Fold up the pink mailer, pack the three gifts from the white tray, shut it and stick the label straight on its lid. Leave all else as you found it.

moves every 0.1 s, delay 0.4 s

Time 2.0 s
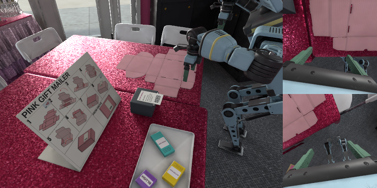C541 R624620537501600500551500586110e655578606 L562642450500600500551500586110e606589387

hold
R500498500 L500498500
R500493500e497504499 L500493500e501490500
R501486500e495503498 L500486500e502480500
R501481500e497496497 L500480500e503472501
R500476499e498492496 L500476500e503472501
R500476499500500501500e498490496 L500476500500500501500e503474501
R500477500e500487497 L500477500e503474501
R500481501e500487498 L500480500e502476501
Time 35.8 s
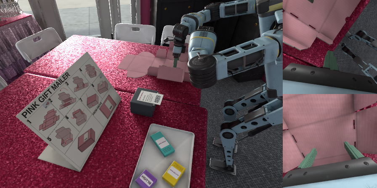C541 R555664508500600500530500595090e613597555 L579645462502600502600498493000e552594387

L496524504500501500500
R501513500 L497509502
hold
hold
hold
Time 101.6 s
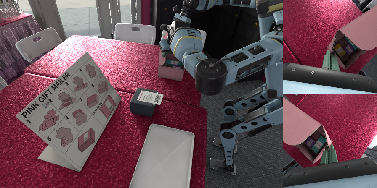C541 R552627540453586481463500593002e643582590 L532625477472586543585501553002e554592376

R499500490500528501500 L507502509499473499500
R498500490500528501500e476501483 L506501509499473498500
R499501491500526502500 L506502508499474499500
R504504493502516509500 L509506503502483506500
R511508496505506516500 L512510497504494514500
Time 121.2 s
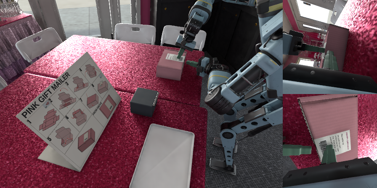C541 R556649507474596508408472528000e611565561 L571650503426506567507600498000e582637394

R498498502 L495486488
R496494502 L489473477499501499500
R487493504 L478476472e482477468
R478494505 L471488475500501499500
R473496507 L474499484
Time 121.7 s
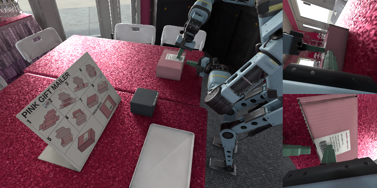C541 R556648508474596508408472528000e611565561 L569646499426507567507600498000e581636392

R474499507 L483506493
R482502505 L492509498
R491505503 L498509500
R496504502
R499502501 L501503500
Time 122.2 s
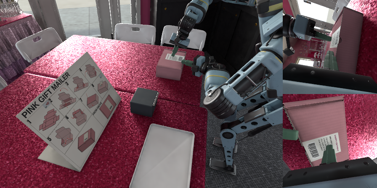C541 R545646511474596508408472528000e609565558 L559642491427508568508600497000e575627380

R500504500
R499507500
R496506501
R493504502
R490504503
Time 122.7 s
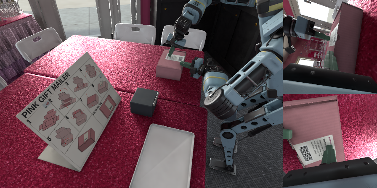C541 R543648512473596508408472528000e609567557 L558644491427507568508600498000e576628379

R488504504
R489504505
R489504505
R492504504
hold
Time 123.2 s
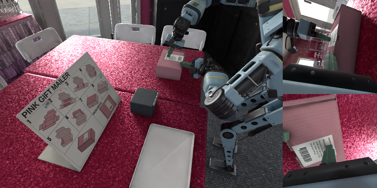C541 R540649512474596508408473528000e608569556 L558644491427507568508600498000e576628380

hold
hold
R500504501e500497500
R503505499
R504507498
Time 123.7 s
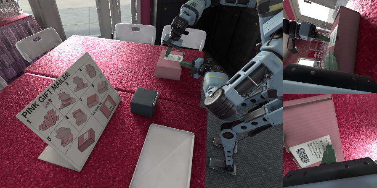C541 R538649513474596507408473528000e607569555 L558644491427507568508600498000e576628380

R504510498 L500502499
R504510498 L500497499
L503492498499500500520
L519488488500500500500e503499492
R504508498 L535489476500500500535e509502484
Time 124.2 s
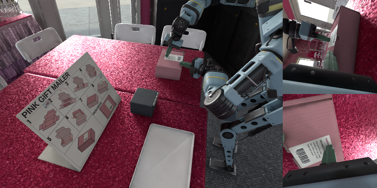C541 R538649512472596508409471528000e607568555 L558644491427507568508600498000e576628380

R507502497 L542491469e515504478
R511495496 L540491470e516504479
R519493495 L525493481
R525495494
R520503495
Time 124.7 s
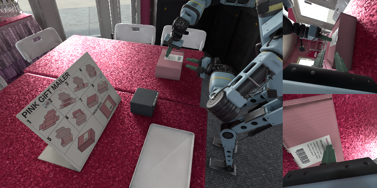C541 R539649512472596508409471528000e608568555 L570639482427508568509600497040e579628373

R511509497
R504511498
R501511499
hold
R501509500
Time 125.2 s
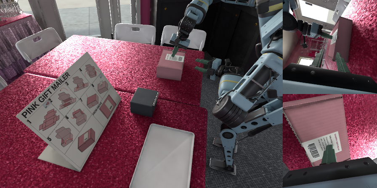C541 R548648510473596508408472528000e610566559 L576638477427508568508600497040e582629370

hold
R501508499
R504501499e501496501
R508494498e501491501
R518493495 L500500500
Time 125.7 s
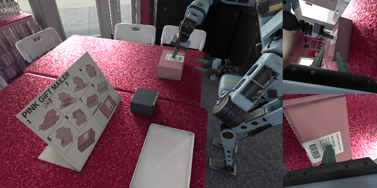C541 R549649509472596508408471528000e610567559 L576638477427508568508600498040e582629370

R524495493
R519502495
R510508498
R504512499
R501511499
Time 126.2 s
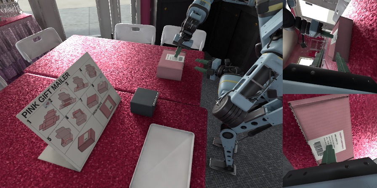C541 R555647507473596508408472528000e611564561 L576638477427508568508600498040e582629370

R500509499
hold
hold
hold
R500509499
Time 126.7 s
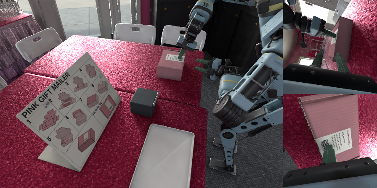C541 R558649507473596508408471528000e611565561 L576638477427508568508600498040e582629370

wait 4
L498501500
hold
hold
hold
R499497499
R501485499499500499510
R510470501e508478509
R523463506500500500519e515471517
R532468517e522476525
